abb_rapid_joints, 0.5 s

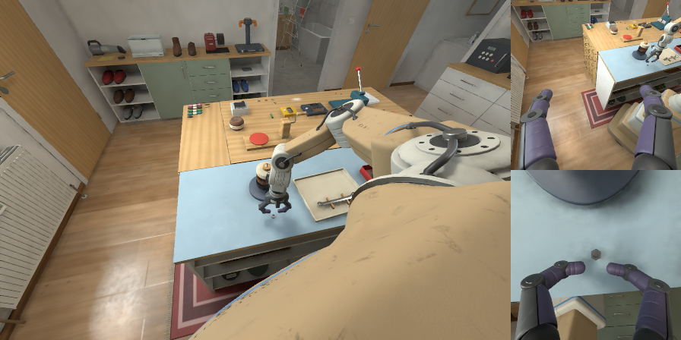R joints 61 49 -108 88 -48 -16 -106, 293 -351 888, 0 0 -100, -63 -78 0, 28, tips 0 -22 130, 0 22 131. L joints 79 111 -60 103 -61 52 153, 297 491 1345, 55 -66 -51, -73 -67 8, 126, tips 0 75 146, 0 -74 147. Torso joints 712. Base. Head -42 48. Camera 57 -25 1583, 50 -46 -74, -67 -74 1
T_ROB_R: MoveAbsJ [60.8,49.2,-108.3,88.1,-47.9,-16.3,-105.8], vmax, fine, tool0;
T_ROB_R: g_MoveTo 27.5;
T_ROB_R: Set_thumb [0.0,-22.3,130.2];
T_ROB_R: Set_index [0.0,21.9,130.8];
T_ROB_L: MoveAbsJ [78.9,110.8,-60.2,102.7,-61.0,52.3,153.4], vmax, fine, tool0;
T_ROB_L: g_MoveTo 126.1;
T_ROB_L: Set_thumb [0.0,74.5,146.0];
T_ROB_L: Set_index [0.0,-74.1,146.5];
Set_torso [712.3];
Set_base [0.0,0.0,0.0];
Set_head [-41.9,48.5];

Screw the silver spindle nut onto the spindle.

T_ROB_R: MoveAbsJ [59.2,47.8,-108.7,85.2,-46.0,-15.9,-107.1], vmax, fine, tool0;
T_ROB_R: g_MoveTo 27.8;
T_ROB_R: Set_thumb [0.0,-22.1,130.1];
T_ROB_R: Set_index [0.0,21.8,130.3];
T_ROB_L: MoveAbsJ [78.9,110.7,-60.2,102.7,-61.0,52.3,153.4], vmax, fine, tool0;
